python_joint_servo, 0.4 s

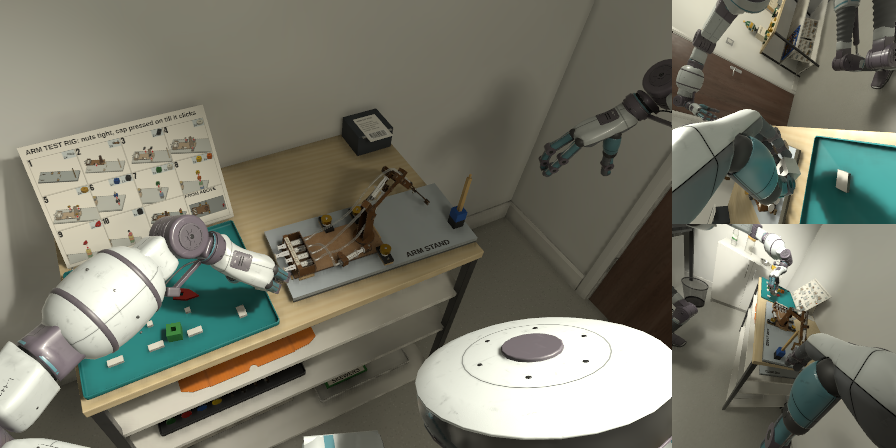R joints -22 127 52 65 149 -82 -83, 804 -449 223, 0 1 -100, 9 100 1, 119, tips 21 -14 152, 30 130 154, 6 130 155. L joints 132 80 -97 117 124 -56 -91, 629 307 90, 43 -15 -89, 31 95 0, 25, tips 21 -36 153, 33 -81 155, 9 -81 154. Torso joints 292. Base. Camera -36 240 1015, 66 -9 -75, -10 -99 4
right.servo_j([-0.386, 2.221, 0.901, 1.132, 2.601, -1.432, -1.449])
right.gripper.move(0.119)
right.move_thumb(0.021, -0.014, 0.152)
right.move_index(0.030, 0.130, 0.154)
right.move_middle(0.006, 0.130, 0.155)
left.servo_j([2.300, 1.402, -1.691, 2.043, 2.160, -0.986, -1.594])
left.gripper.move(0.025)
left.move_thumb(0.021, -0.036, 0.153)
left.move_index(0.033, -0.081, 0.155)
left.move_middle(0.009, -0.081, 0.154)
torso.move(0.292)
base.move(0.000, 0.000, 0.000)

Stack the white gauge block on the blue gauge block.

right.servo_j([-0.385, 2.221, 0.901, 1.133, 2.601, -1.432, -1.448])
left.servo_j([2.403, 1.244, -1.748, 2.073, 2.037, -0.859, -1.278])
left.gripper.move(0.010)
left.move_thumb(0.022, -0.049, 0.150)
left.move_index(0.033, -0.075, 0.153)
left.move_middle(0.009, -0.076, 0.153)
